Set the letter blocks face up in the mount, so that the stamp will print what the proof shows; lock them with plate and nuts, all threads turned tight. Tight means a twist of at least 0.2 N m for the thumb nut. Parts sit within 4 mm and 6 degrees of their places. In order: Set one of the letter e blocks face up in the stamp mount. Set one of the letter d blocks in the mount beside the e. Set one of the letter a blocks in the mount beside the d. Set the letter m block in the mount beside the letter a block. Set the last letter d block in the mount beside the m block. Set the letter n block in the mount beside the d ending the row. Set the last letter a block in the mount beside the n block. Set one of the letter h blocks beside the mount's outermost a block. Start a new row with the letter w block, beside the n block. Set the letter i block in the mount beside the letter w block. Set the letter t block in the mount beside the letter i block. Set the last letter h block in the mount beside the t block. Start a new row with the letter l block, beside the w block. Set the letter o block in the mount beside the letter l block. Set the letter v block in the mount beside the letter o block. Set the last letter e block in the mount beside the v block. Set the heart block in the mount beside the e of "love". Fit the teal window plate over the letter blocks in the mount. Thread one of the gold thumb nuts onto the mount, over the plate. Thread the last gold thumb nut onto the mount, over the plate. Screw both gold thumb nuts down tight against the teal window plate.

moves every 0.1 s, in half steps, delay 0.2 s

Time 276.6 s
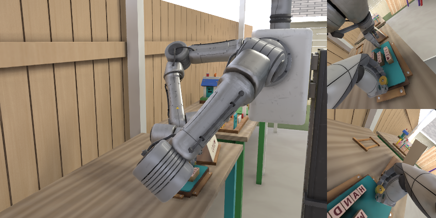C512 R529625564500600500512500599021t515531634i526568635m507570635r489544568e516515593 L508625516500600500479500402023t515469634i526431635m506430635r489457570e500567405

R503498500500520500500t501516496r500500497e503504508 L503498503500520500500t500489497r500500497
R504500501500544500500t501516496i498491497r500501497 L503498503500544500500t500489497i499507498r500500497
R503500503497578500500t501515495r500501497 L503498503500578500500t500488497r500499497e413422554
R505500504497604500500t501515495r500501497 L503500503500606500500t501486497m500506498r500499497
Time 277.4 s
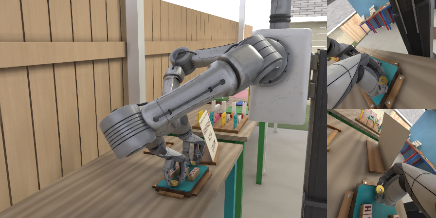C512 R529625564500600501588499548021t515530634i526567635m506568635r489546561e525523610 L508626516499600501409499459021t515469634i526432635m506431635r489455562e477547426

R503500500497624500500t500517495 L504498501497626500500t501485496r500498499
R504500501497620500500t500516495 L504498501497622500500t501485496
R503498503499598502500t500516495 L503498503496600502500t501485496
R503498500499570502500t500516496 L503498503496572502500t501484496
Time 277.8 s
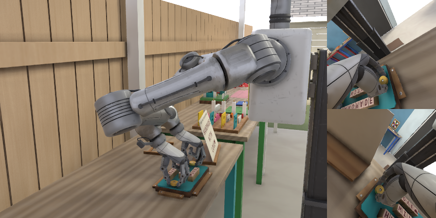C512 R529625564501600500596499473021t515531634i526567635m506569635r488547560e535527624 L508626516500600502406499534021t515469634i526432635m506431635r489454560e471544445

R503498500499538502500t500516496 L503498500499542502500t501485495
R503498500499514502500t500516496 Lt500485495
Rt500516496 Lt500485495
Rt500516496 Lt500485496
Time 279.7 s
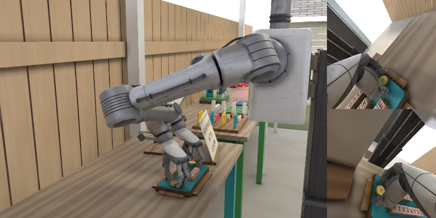C512 R529625564500600500576500435038t514523634i526577635m507578636r489543570e547530636 L508626516500600500430499572038t514476634i526422636m506422635r489455569e470543461

R500482494502424501500 L501482496500424500500
R500490494502396501500 L502490494501396498500e505502400
R500494494503378500500 L501496493503380500500
R501496496503376500500 L500498494503376500500
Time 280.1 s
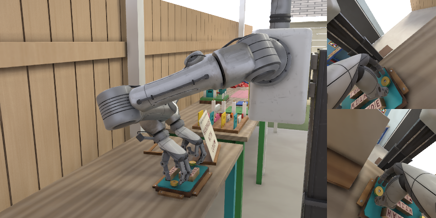C512 R529623564499600499595500469038t514523634i526577635m507578636r489544571e541527631 L508623516499600500408499539038t514476634i526422636m506422635r489457571e470543453

R504496498503376500500e433470406 L501498496501376498500
R504498501503376500500 L503500500501376498500
R503504503503374500500 L504504501503376500500
R502510501503378500500 L504508501504378501500e597586393
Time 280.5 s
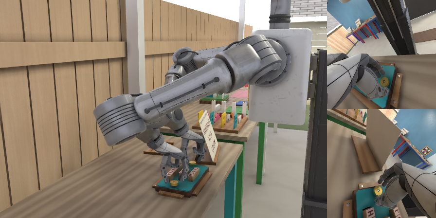C512 R529622564500600499578501562038t514523634i526577635m507578636r489544571e523520609 L508623516500600499417499445038t514476634i526422636m506422635r489457571e477546422

R503512500500400500500 L504510501504400501500e601598418
R503512500500428500500 L503512500503428503500
R503508503502460501500 L502510501502460501500
L503504503502484501500
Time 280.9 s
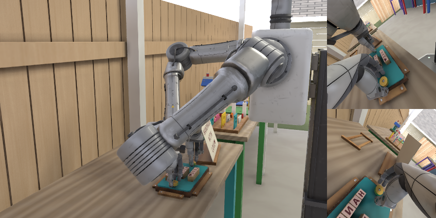C512 R529625564500600499519501598038t514523634i526577635m507578636r489544571e517516596 L508625515500600500473500404038t514476634i526422636m506422635r489457571e495562406

hold
R502500501500500500500
hold
Rt500502500i499498500m500498500 Li500502500m500502500
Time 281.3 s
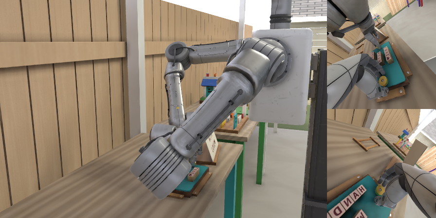C512 R529625564500600500512500599038t514523634i526577635m507578636r489544571e516515594 L508625516500600500479500402038t514476634i526422636m506422635r489457571e498565405

Rt501505500i499495500m500495500 Lt501496500i500505500m500505500
Rt501505500i500495500m500494500 Li500505500m500505500
Rt501505500i500495500m500494500 Lt501496500i500506500m500505500
Rt501504500i500495500m500494500 Lt500497501i500506500m500505500
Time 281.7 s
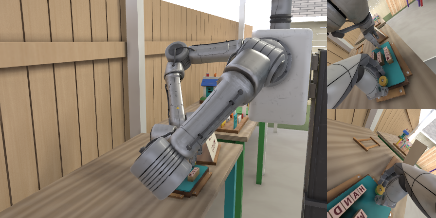C512 R529625564500600500512500599031t515527634i525574635m507574636r489544571e516516594 L508625516500600500479500402032t515474634i526426636m506426636r489457571e498565405

Rt501504500i500495500m500494500 Lt500497501i500506500m500505500
Rt500501499i500499499m500498499 Lt501496500i500501500m500506500
Rt500507498i499497499m500497498r500500499 Li500503499m500502499
Rt501513496i499495498m499494497r500500497 Lt501490497i499506498m500504497r500500499
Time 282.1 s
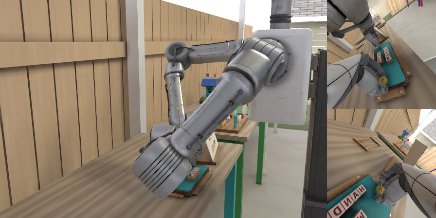C512 R529625564500600500512500599024t515530634i526570636m507569636r489544571e516516594 L508625516500600500479500402024t515471635i526431636m506430636r489457571e498565405

Rt501516496i499493498m499493497 Lt501484495i499509497m500507496r500500497
R503498500500502500500t501515496i499493498m499492497r500500497 L502500501499502502500t501485496
R503498500500520500500t501515496i499492498r500500497 L502498501499520502500t501485496m500508497r500500497
R504498501500544500500t500510498i499494499m500495498r500500497e509508524 L503498503500544500500t501485496i498509498r500500497
R503498503500578500500t500510497r500501497 L503500503500578500500t501484495m500509497r500500497
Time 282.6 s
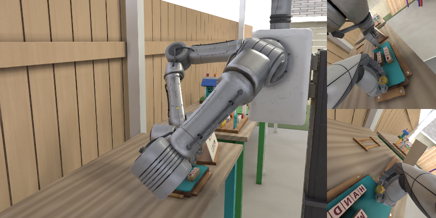C512 R529625564500600500512500599021t515532634i526569635m506569635r489544568e516516594 L508626516500600500479500402022t515469634i526432635m507431635r489457568e498565405

R502500501500604500500t500511497i499493498r500501497 L503500503497606500500t501483495r500499497e392400592
R503500503498620499500t500512497m500495498r500501497 L503498503497620500500t501482495r500499497
R503500503497622500500t500513496i498491497m500494497r500501497 L503498503497624497500t501483495r500499497
R504500501499622502500t501516496m500493498 L503498503497624497500t501483495r500499497
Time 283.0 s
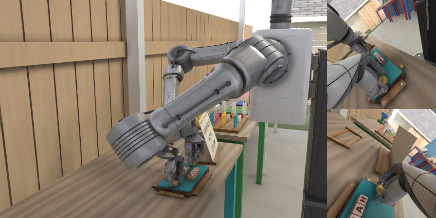C512 R529625564500600501567499574021t515531634i526569636m506568635r489545563e522522606 L508626516498600500427499432021t515469634i526432636m507431635r489456564e478546421

R503498500499622502500t501516496r500501499 L504498501498626499500t501483495
R503498500499624502500t501516495m500494498r500501499 L504498501498626499500t501483495r500499499
R503498500499620502500t500516496e581520587 L504498501497622500500t501482495m499508497r500499499
R504498501499598502500t500516495 L503498503496600502500t501482495
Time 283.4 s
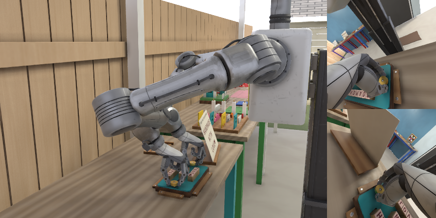C512 R529626564500600501600500506021t515531634i526569635m506568635r489546561e531527620 L508626516499600501400499502021t515470634i526432636m507432635r489455561e471542440

R504498501497570500500t500516496 L503498503497572500500t501482495
R503498500497540500500t500516495 L504498501499540502500t501483495
Rt500516495 L504498501499516502500t501483495i498510497
Rt500516495 Lt501483495
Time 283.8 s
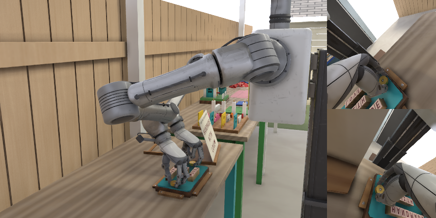C512 R529625564500600500580500440021t515532634i525569635m506568635r489546560e545530634 L508626516500600500425500567021t515469634i526432636m506432635r489454560e469541460

Rt500515496 Lt501483495
Rt500512496i499493498m500495498 Lt501486497i499508498m500506498
Rt500505499i500497499m500498499 Lt500495499i500503499m500502499
Rt500499500i500501500m500501500 Lt500501500i500499500m500499500
hold
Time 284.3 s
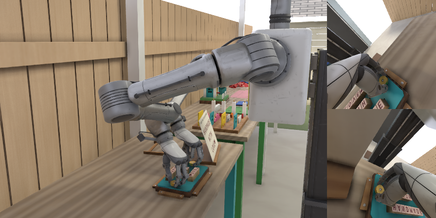C512 R529626564500600499576499434021t515531634i526569635m506568635r489546560e548530636 L508626516499600499430500572022t515469634i526432636m506431635r489454560e469540462

Ri500501500m500501500 Lt500501500
Rt500500499i500501500m500501500 Li500499500m500499500
Rt500498500i500503500m500503500 Lt500502500i500498500m500497500
Rt499494500i500506500m500508500r500499503 Lt499506500i499493500m500494500r500501503
Rm500508500r500498506 Li499492499m500494500r500501506
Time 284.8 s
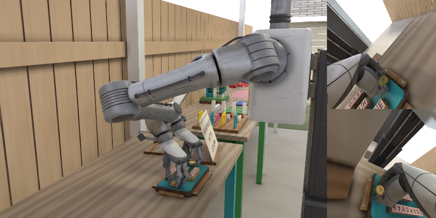C512 R529625564500600499576499435026t515529634i526571635m506570635r489546560e548530636 L508625516499600500430500572026t515471634i526429636m506429635r489454560e469540463

Rt499497500m500505500r500497507 Lt500503500i500495499r500501507
Rr500498507 Lr500501506
Ri500501500 Li500501500r500501505
R501498498502498501500r500500503 L501498498500498500500
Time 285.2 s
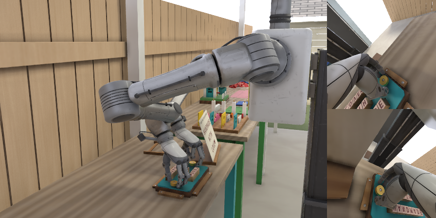C512 R529625564500600499576499435037t514524634i526577635m506578635r489543568e548530636 L508625516499600500430500572038t514476634i526422635m506423635r489455568e469540463

R501490498502480501500 L501490498500480500500r500501502
R501482498500456500500 L501482496500458500500
R501484496500424500500r500500501 L500484494502424501500
R502490494501396498500e421478423 L500490494503396500500e505502398
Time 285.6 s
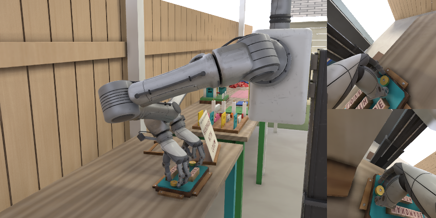C512 R529624564500600499584500446038t514524634i526578635m506578635r489543571e544529634 L508624516499600499421500561038t514476634i525423635m506423635r489457571e469540459

R502494494503380500500 L500496494503380500500e512504380
R501494496503376500500 L500498494503376500500
R501496498503374500500 L503498497503376500500
R503498500500374500500 L503498500503376500500
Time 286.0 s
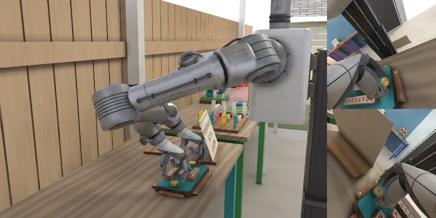C512 R529623564500600499599500512038t514524634i526578635m506578635r489543571e533525622 L508623516499600499400499497038t514476634i525423635m506423635r489457571e470540443

R504504501500376500500 L503504500503376500500
R503510503502378501500e458468415 L504510501503378500500e595590389
R502512501503400500500 L504512501504400501500
R501512498503428500500 L503512500503428503500
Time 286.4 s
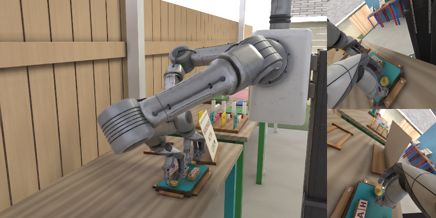C512 R529623564500600499554501584038t514524634i526578635m506578635r489543571e521519605 L508623516500600498439499421038t514476634i525423635m506423635r489457571e479546418

R503508500500462500500 L502510501503460503500
R503504503500484500500
hold
hold
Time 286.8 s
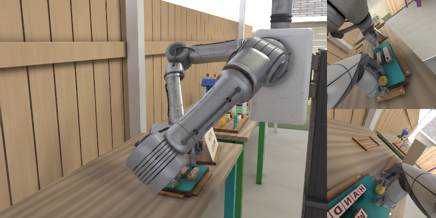C512 R529625564501600500512500599038t514524634i526578635m506578635r489543571e517516594 L508625516500600500479500402038t514476634i525423635m506423635r489457571e496563405

hold
R503498500
L504498501
L504498501
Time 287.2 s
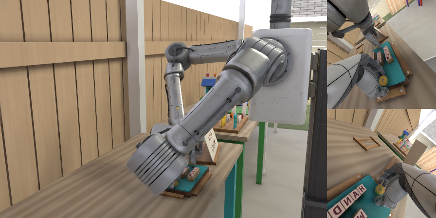C512 R529626564501600500511500599038t514524634i526578635m506578635r489543571e516516594 L508626516500600500479500402038t514476634i525423635m506423635r489457571e497563405

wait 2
Rt500501500i500499500m501499500 Lt500498500i500501500m501502500
Rt501504500i500495500m501495500 Lt501495500i500505500m501505500
Rm500495500 Lt501495500m500505500
Rt501504500i500495500m500495500 Lt501495500i500505500m500505500
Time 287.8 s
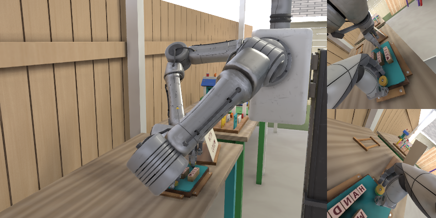C512 R529626564501600500512500599037t514524634i526577635m507577635r489543571e516516594 L508626516499600500479500402036t514475634i525423635m507424635r489457571e497563405

Rt500503500i500495500m500495500 Lt501496500i500505500m500505500
Rt500503500i500495500m500495500 Lt501496500i500505500m500505500
Rt500503500i500495500m500495500 Lt500501500i500501500m500501500
Rt500498500i500499500m500495500 Lt500494498i500502499m500503498r500500499
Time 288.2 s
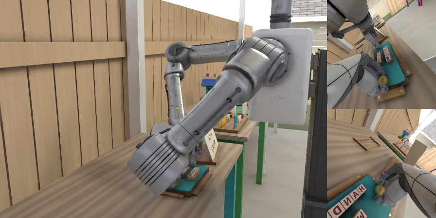C512 R529626564501600500512500599025t515529634i526570635m507570635r489543571e516516594 L508626516499600500479500402024t515470634i526429636m507430636r489457571e497563405

Rt500505499i499497499m500498499r500500499 Lt501487496i499505498m499506497r500500497
Rt501512497i499494498m499496497r500500497 Lt502482495i499508498m499508497r500500497
R501500498500504500500t502518495i499492497m499493496 L503498500500502500500t501484496r500500497
R503498500500520503500t501517496r500500497 L504498501500520500500t501484496i499508498m500508497r500500497
R502498501500544503500t501516496i498491498r500500497 L506498502500544500500t501484496r500500497
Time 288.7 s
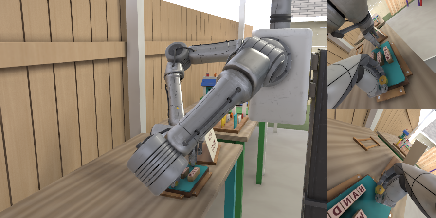C512 R529626564501600500512500599022t515530634i526568635m507568635r489543570e516516594 L508626516499600500479500402021t515468634i526430635m506431635r489457569e497563405

R502498501499576502500t501515496m500492497r500500497 L505498504498576499500t501484495r500500497
R503498503500604500500t501515495i498490497r500500497 L505498504498604499500t501484495r500499497e393396600
R503500503498620499500t501515496r500501497 L503498503497618500500t501483495r500499497
R503500503497624500500t501515496r500501497 L506498502498624499500t501483495m500506498
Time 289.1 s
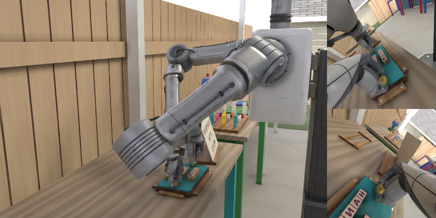C512 R529625564500600500550500587021t515531634i526569636m506568635r489543566e520521603 L508626516499600500443500418021t515469634i526431635m506432635r489457564e480547417

R503498503499624502500t501516496m500493498r500501497 L506498502498624499500t501483495r500499498
R502498501499624502500t501516496m500494498r500501498e565526587 L507496501497624497500t501483495
R502500501499624502500t501517496i499492498r500501498 L507498501496624499500t501483495r500499499
R503500503499620502500t501516495r500502499 L506498502497622500500t501483496r500498499
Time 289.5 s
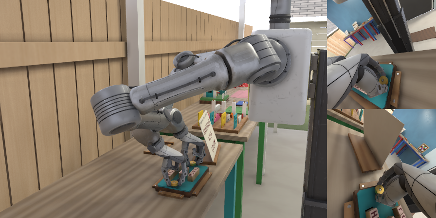C512 R529626564500600500596500528021t515530634i525568635m507567635r489544562e529527616 L508626516499600501402499480021t515469634i526431635m507432635r489455562e471539436

R503498503499600502500t500516495 L506498502497602500500t501483496
R504498501497572500500t500516495m500493497 L504498501499574502500t501483495
R504498501497540500500t500516495 L506498500499540502500t501483495
Rt500516495 Lt501483495
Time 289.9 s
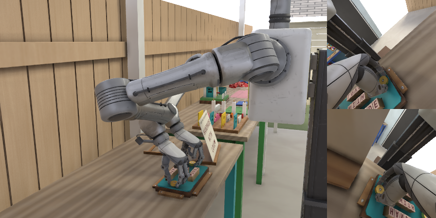C512 R529626564500600501583500444021t515531634i526569636m507568635r489547560e546531634 L508626516500600500423500563021t515469634i526431635m507432635r489453560e468538462

Rt500516495 Lt501483495
Rt500516495 Lt501483495
Rt500513497i499493498m500494498 Lt500487496i499506498m500505498
Rt500505499i500497499m500498499 L504498501t500495498i500502499m500502499
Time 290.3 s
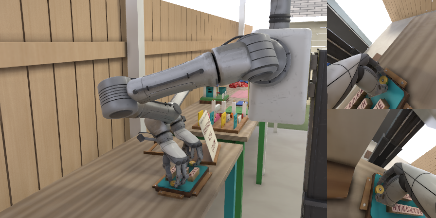C512 R529626564500600500575500434021t515531634i526568636m507568635r489547561e548531636 L508626516500600500430500572021t515469634i526431635m507432635r489453560e468538464

Rt500499500i500501500m500501500 Lt500501500i500499500m500499500
hold
Ri500501500m500501500 Li500499500m500499500
Rt500500499i500501500m500501500 Lt500501500i500499500m500499500
Rt500498500i500503500m500502500 Lt500502500i500497500m500497500
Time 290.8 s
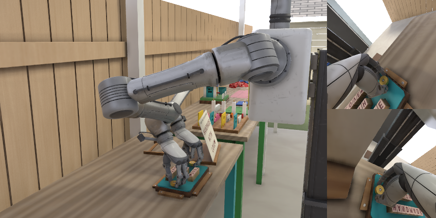C512 R529625564500600500575500434025t515529634i526570636m507569635r489547561e548531636 L508626516500600500430500572024t515471634i526430635m507431635r489453560e469538464

Rt499494500i500507500m500508500r500499503 Lt499506500i500494500m500493500r500501503
Ri500507500m500508500r500498506 Lm500493500r500501505
Rm500505500r500497507 Lm500495500r500501506
Rt500500501r500499506 Lt500501500r500501506
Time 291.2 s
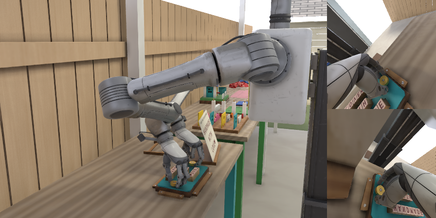C512 R529626564500600500576500435036t514524634i526576636m507576636r489545564e548531636 L508626516500600500430500572035t514475634i526424635m507425635r489454563e469538464

Rt500501500r500499504 Lr500501505
R501498498502498501500r500500503 L501498498500498500500r500502504
R501490498502480501500 L501490498500480500500
R501482498500456500500 L503482497500456500500
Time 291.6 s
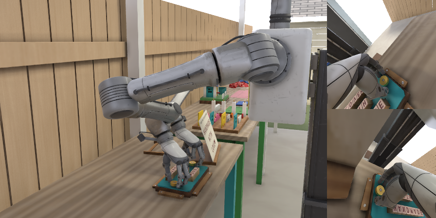C512 R529626564500600500576500435038t514524634i526578636m507578636r489544570e548531636 L508626516500600500430500572037t514476634i526423635m507423635r489455569e469538464

R500482497500424500500 L500482494500424500500
R500490494503396500500 L498490493502396501500e502498398
R500494494503380500500e413474408 L500496494502380501500e509500380
R501496496503376500500 L501498496503376500500
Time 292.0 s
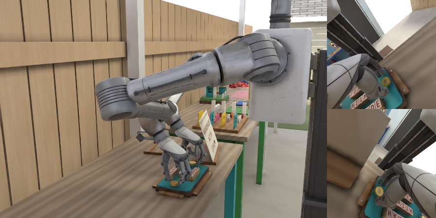C512 R529623564499600499595500469038t514524634i526578636m507578636r489544571e542529631 L508623516499600499408500539037t514476634i526423635m507423635r489457571e468538456

R503496500503376500500 L500498497503376500500
R504498501503376500500 L501498498503376500500
R503504500503374500500 L503504500503374500500
R503510500503378500500 L504508501503378500500
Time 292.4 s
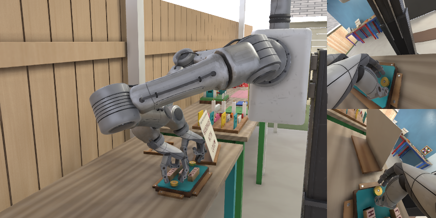C512 R529623564499600499585501553038t514524634i526578636m507578636r489544571e527523614 L507623515499600499411499454038t514476634i526423635m507423635r489457571e472538431

R502512501503400500500e467474431 L506512500504400501500
R502512501502428501500 L504512501504428501500
R502508501500460500500 L503508503503460503500
L502504504
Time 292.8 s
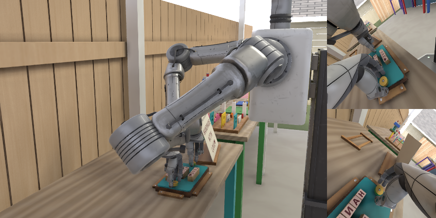C512 R529625564500600500519500598038t514524634i526578636m507578636r489544571e517517596 L508625515501600499472500404038t514476634i526423635m507423635r489457571e491557407

L500502503500496503500
hold
hold
Rt500501500i500497500m500498500 Lt500498500i500501500m500501500
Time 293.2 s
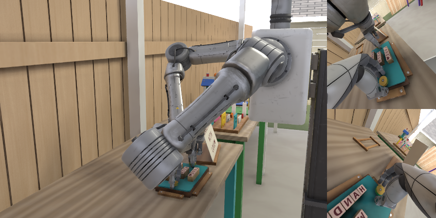C512 R529626564500600500512500599038t514524634i526578636m507578636r489544571e517516595 L508626516500600500480500402038t514476634i526423635m507423635r489457571e494560406

Rt501504501i500494500m500495500 Lt501495500i500505500m500505500
Ri500494500m500495500 Lt501495500
Rt501505500i500494500m500494500 Lt501495500i500505500m500505500
Rt501506500i500494500m500494500 Lt501496500i500505500m500505500
